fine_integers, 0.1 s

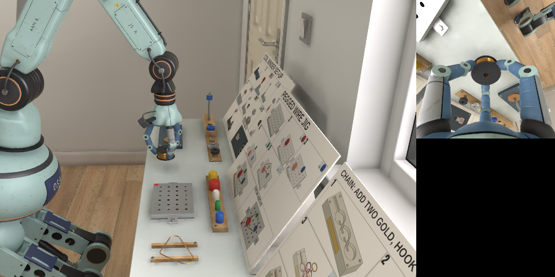R 374 -38 816, 0 0 -100, -35 94 0, 42, tips 0 -29 146, 25 15 146, -25 14 146. Base. Camera 422 -1190 1357, 6 91 -40, 100 -6 2
37436,-3800,81598,5646,-30869,-24,4191,0,-2852,14565,2530,1498,14581,-2513,1437,14567,0,0,0

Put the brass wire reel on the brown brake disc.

37688,-94,83992,5982,-30806,-25,2733,0,-1753,14142,1038,649,13933,-1038,704,13967,2,17,0
